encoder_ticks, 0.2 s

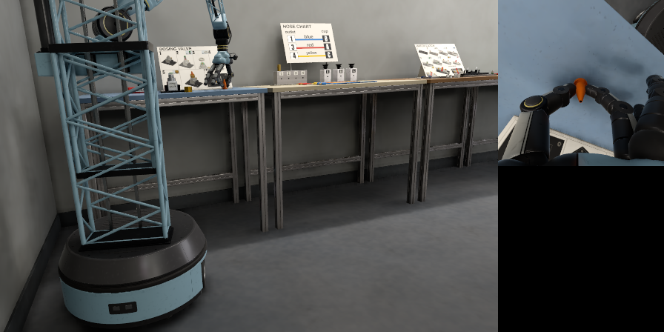R joints 65 48 36 96 -35 48 -146, 603 -453 895, 0 0 -100, -68 73 0, 13, tips 0 -20 175, 30 116 164, 0 16 178, -30 115 164. Torso joints 501. Base. Camera -1515 -365 922, 97 -10 -24, -11 -99 -4
2786,2589,2458,3139,1648,2598,383,13,0,-20,175,30,116,164,0,16,178,-30,115,164,501,0,0,2048

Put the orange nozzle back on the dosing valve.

2792,2571,2468,3143,1659,2612,378,0,0,-12,173,30,108,169,0,3,173,-30,107,169,501,0,0,2048
